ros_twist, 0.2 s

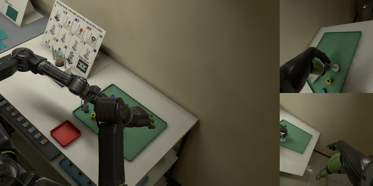R 417 -326 1227, 0 0 -100, 100 0 0, 96, tips 15 -12 123, 21 106 124, 4 106 125, -13 107 122, -28 104 102. L 531 -15 896, 0 0 -100, -89 46 0, 2, tips 15 -37 125, 24 -55 125, 7 -54 125, -10 -43 56, -22 -42 51. Base. Camera 9 -709 2017, 50 46 -74, 75 -65 11

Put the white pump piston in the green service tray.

right_twist: {linear: {x: 0.002, y: -0.001, z: -0.001}, angular: {x: 0.00, y: 0.00, z: 0.00}}
right_gripper: {position: 0.096}
right_thumb: {thumb_x: 0.000, thumb_y: 0.000, thumb_z: 0.000}
right_index: {index_x: 0.000, index_y: 0.000, index_z: 0.000}
right_middle: {middle_x: 0.000, middle_y: 0.000, middle_z: 0.000}
right_ring: {ring_x: 0.000, ring_y: 0.000, ring_z: 0.000}
right_little: {little_x: 0.000, little_y: 0.000, little_z: 0.000}
left_twist: {linear: {x: 0.003, y: 0.001, z: 0.005}, angular: {x: 0.00, y: 0.00, z: 0.00}}
left_gripper: {position: 0.000}
left_thumb: {thumb_x: -0.004, thumb_y: 0.028, thumb_z: 0.007}
left_index: {index_x: -0.001, index_y: -0.012, index_z: 0.001}
left_middle: {middle_x: 0.003, middle_y: -0.016, middle_z: 0.004}
left_ring: {ring_x: 0.000, ring_y: 0.000, ring_z: 0.000}
left_little: {little_x: 0.000, little_y: 0.000, little_z: 0.000}
cmd_vel: {linear: {x: 0.000, y: 0.000}, angular: {z: 0.00}}
